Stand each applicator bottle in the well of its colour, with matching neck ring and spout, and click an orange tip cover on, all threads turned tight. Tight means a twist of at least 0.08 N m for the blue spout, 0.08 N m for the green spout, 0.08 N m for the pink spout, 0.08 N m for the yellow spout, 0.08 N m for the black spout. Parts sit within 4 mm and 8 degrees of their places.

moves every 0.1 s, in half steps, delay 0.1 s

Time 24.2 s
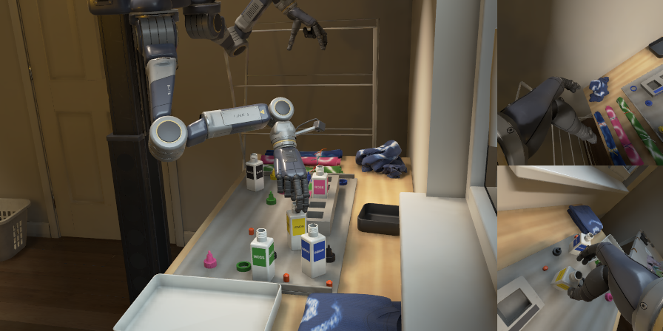C518 R525628576500600500517500401061t515509624i524585626m507584625r490540566l479539560e446582575 L548551740500600500402500522096t515512623i523394624m506394625r490460566l479461560e482548792

hold
hold
R496518500t500505500i500496500m500495500
R493534499
R493536499t500505500i500496500m500495500
R496530500t500504500i500495500m500495500
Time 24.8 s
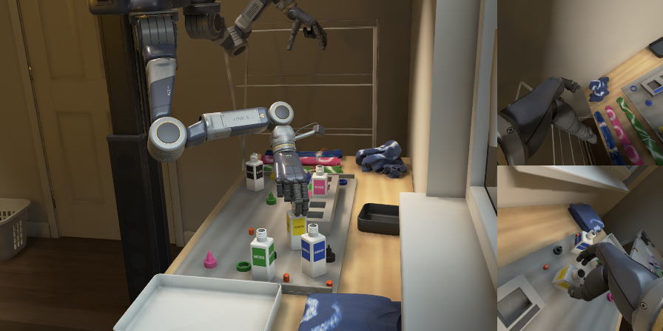C518 R524632576500600500517500402054t515512624i524582626m507581625r490540566l479539560e445583576 L548551741500600500402500522096t515512623i523394624m506394625r490460566l479461560e482548792

R497522499t500504500i500495500m500495500
R497514499t500504500i500495500m500495500
Rt500504500i500494500m500495500
R498500501t500504500i500494500m500495500
Rt500499500i500497500m500501500
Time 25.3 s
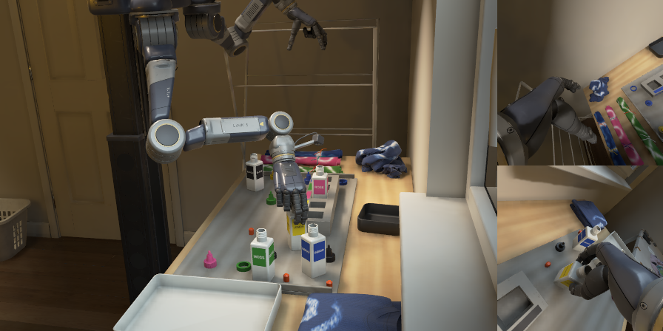C518 R524637576500600500517500402042t515517624i524574626m507574625r490540566l479539560e444585578 L548551741500600500402500522096t515512623i523394624m506394625r490460566l479461560e482548792

Rt500507499i499497499m499498499r500500499l500500499
Rt501514497i499494498m499495498r500500497l500500498
R498496501t501519496i499492498m500492497l501500497
R498480501500498500500t501517497m500492498r500500497e506492490
R501460506500494500500t501517497i499490498m500491498r500500497l501500497e508488485
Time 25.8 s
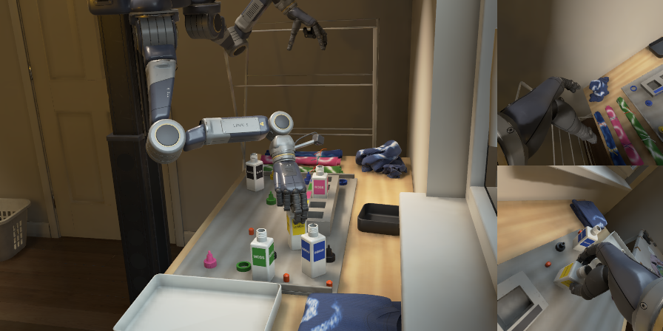C518 R524637576500600500517500402039t515519624i524573625m506573625r490540564l479539558e444585578 L548551740500600500402500522096t515512623i523394624m506394625r490460566l479461560e482548792

R511446526500478500500e511484481
R520436548499462498500r500500497l500500498e516480478
R525440566500448500500l500500498
R529450575500442500500r499500497l500500498
R531462578500438500500
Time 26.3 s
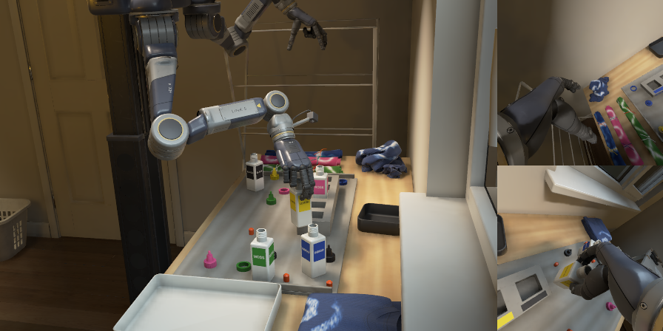C518 R528623586500600500543500410039t515518624i524572625m506572625r491540560l479539554e447580573 L548551740500600500402500522096t515512623i523394624m506394625r490460566l479461560e482548792

R533472582500436500500r500501498l500501499e531474482
R533482582502436499500e534472483
R533490582502436499500e534476487
R531506578502438499500r499501499l500501499e532480493
R528520569502444499500
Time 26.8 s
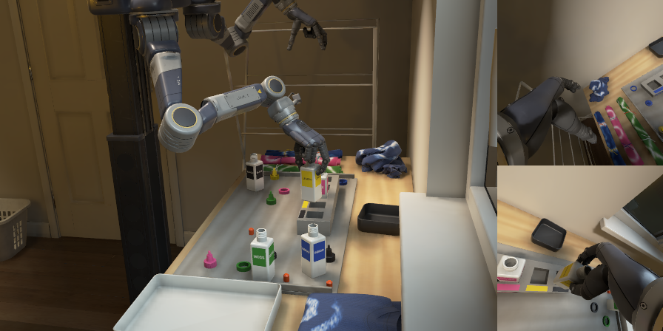C518 R538616608500600500587500450039t515518624i524572625m506572625r491541557l479540552e456574569 L548551741500600500402500522096t515512623i523394624m506394625r490460566l479461560e482548792

R518532545502464499500
R506534521502482499500r500502499l500501499
R501522506
hold
R496500497
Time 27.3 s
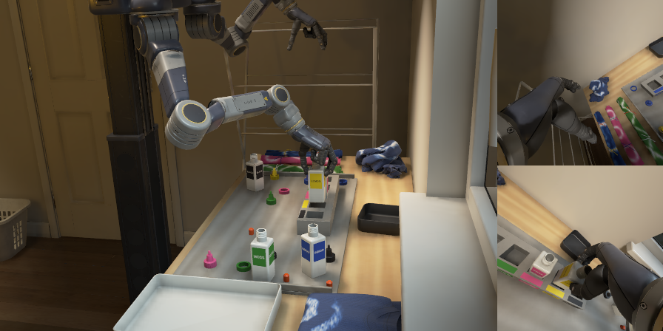C518 R542623619500600500598500479039t515518624i524572625m506572625r490543556l478541551e460573569 L548551741500600500402500522096t515512623i523394624m506394625r490460566l479461560e482548792

hold
hold
hold
R499504498497500499500
R499510498496498500500
R498518501
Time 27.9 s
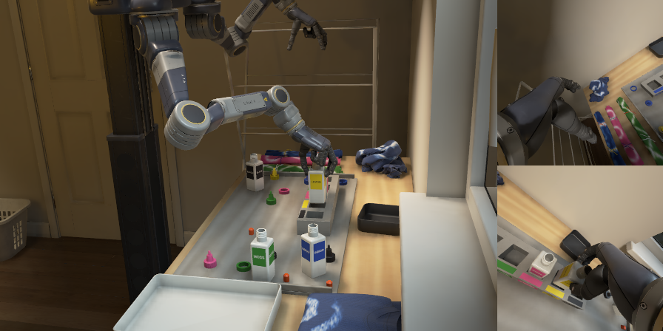C518 R542623619500600500598500478039t515518624i524572625m506572625r490543556l478542551e459573569 L548551741500600500402500522096t515512623i523394624m506394625r490460566l479461560e482548792

R498524501
R497530499e500504504
R498532496
R499530498
R497526499
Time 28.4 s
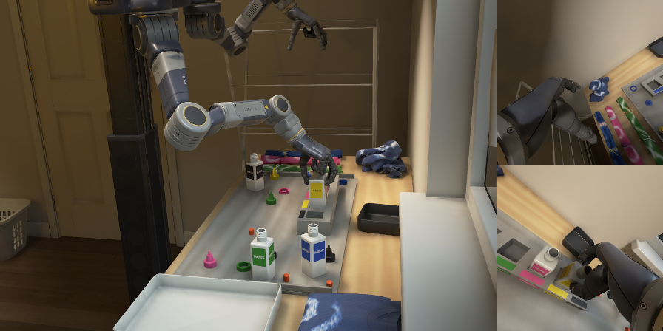C518 R543631619500600498598500479039t515518624i524572625m506572625r490543556l478542551e459574570 L548551741500600500402500522096t515512623i523394624m506394625r490460566l479461560e482548792

R497514499
R497504499
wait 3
Rt501509499i500496499m500496499
R497500499t499500500i500499500m500499500
Rt500499500i500502500m500501500
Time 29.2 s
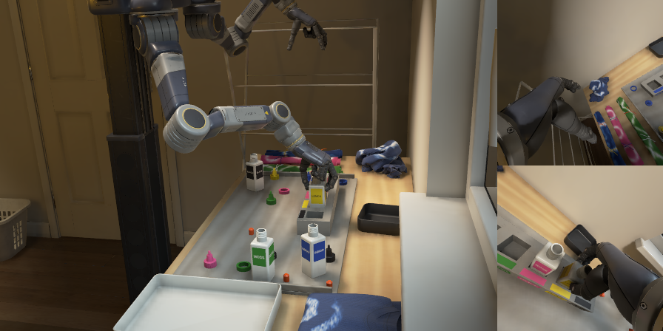C518 R543634619500600498598500479041t515517624i524573625m507573625r490543556l478542551e458576571 L548551741500600500402500522096t515512623i523394624m506394625r490460566l479461560e482548792

Rt500498500i500503500m500503500
Rt500497500i500504500m500504500
Rt500493500i500508500m500509500r500499502l500499501
Rt500493500i500509500m500509500r500497503l501497503
Rr500499505l501498505
Rr500499504
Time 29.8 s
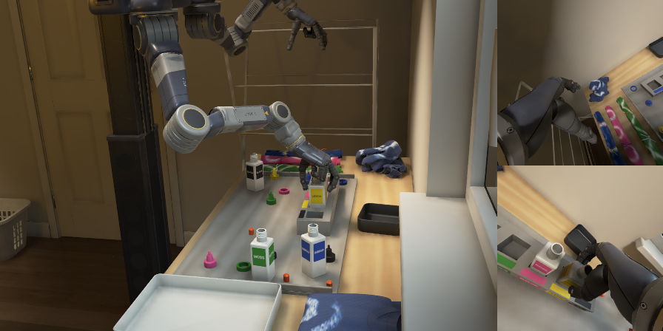C518 R542635619500600498598500479057t515511624i524582625m507582625r490541558l478540552e458576571 L548551741500600500402500522096t515512623i523394624m506394625r490460566l479461560e482548792

Rl500500502
Rr500500502l500500502
R499498498r500500502
R497488499r500500502l501500502
R497474499r500500502
R497458495r500500502l500500502
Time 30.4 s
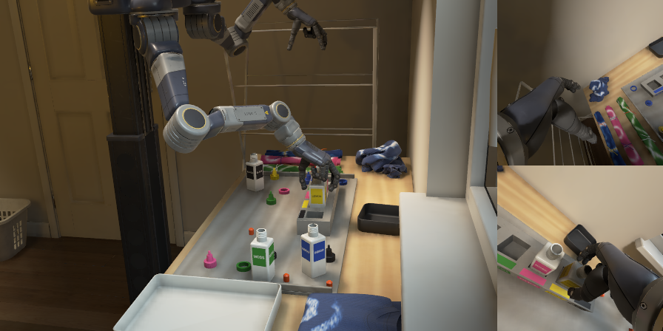C518 R543634619500600498598500479061t515508624i524585625m507585625r490541563l478539557e458576571 L548551741500600500402500522096t515512623i523394624m506394625r490460566l479461560e482548792

R495446489500496500500r500500502e505476479
R485446474500488500500l500500501e490464463
R474456453500476500500
R464468433501466502500
R457474421501462502500
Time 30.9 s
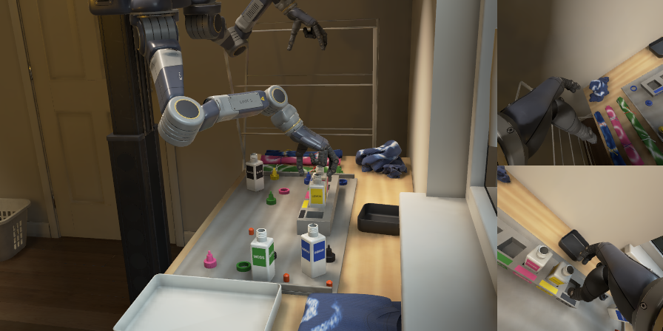C518 R540621613500600498599500489061t515508624i524585625m507585625r490541566l478539559e455568563 L548551741500600500402500522096t515512623i523394624m506394625r490460566l479461560e482548792

R455480415502460499500e428404443
R453486416503458501500e440386448
R457490421501460502500
R464492429500464500500
R466494434500468500500
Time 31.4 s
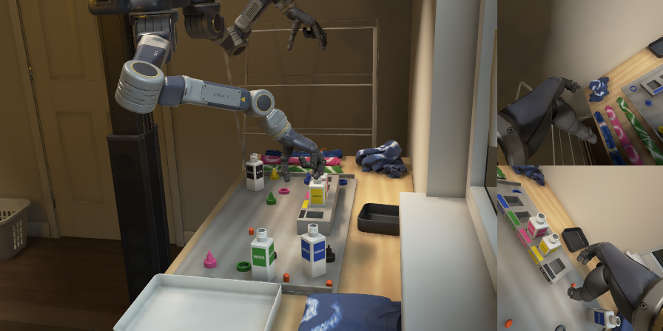C518 R528617591500600499596501526061t515508624i524585625m507585625r490541566l478539559e437542549 L548551740500600500402500522096t515512623i523394624m506394625r490460566l479461560e482548792

R466496434500468500500e458492501
R465496435500466500500e444546513
R462498434503464501500
R457502425503460501500
R456504419500456500500
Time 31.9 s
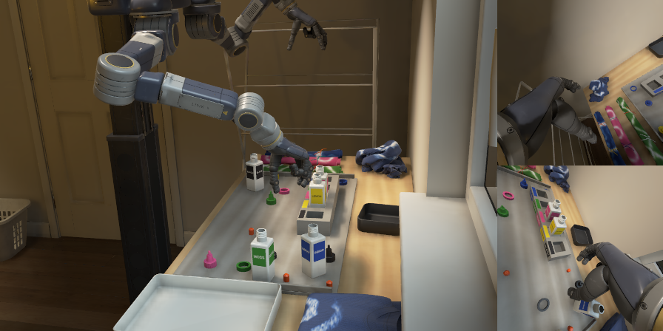C518 R519616572500600499584500555061t515508624i524585625m507585625r490541566l478539559e425541550 L548550740500600500402500522096t515512623i523394624m506394625r490460566l479461560e482548792

R456508419500456500500e506516504
R456512419500458500500e521508498
R455518417500458500500e534506496
R458524423500460500500e543506496
R464530433500464500500e550508497
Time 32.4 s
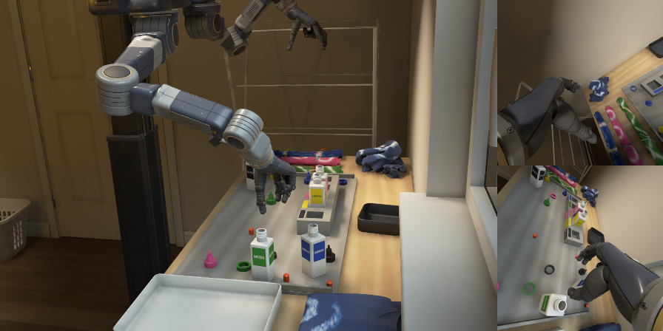C518 R507618549501600500556499583061t515508624i524585625m507585625r490541566l478539559e426546551 L548550740500600500402500522096t515512623i523394624m506394625r490460566l479461560e482548792

R471536447498472501500e547508499
R483536471498484501500
R493528490
R497514499
R496504500498500501500
